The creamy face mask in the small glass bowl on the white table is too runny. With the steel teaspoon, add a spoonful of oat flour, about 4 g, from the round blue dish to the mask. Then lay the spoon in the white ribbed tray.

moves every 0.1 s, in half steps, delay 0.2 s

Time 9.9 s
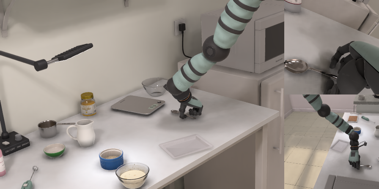C521 R534714735484597520581501559013t516527608i523566609m505543575r489540566l473537560e556615660

hold
R503500500t500499502
R503496500499498499500
R503496500t500499502
hold
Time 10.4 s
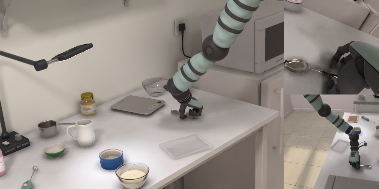C521 R534714735484597520581502559013t515527608i523566609m505543575r489540566l473537560e556615660

Rt500500499
Rt500500499
Rt500502499i500498500
Rt500505500i500495500
hold
Ri500495500
Rt500502500i500495500
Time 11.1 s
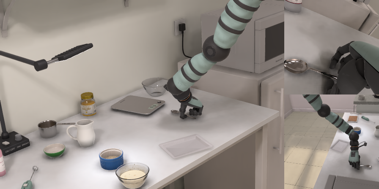C521 R534714735484597519580501560011t515528608i522564610m505543575r489540566l473537560e557616660

Rt500502500i500495500
Rt500502500i500495500
Rt500503500i500495500
Rt500504500i500495500
Rt500504500i500495500
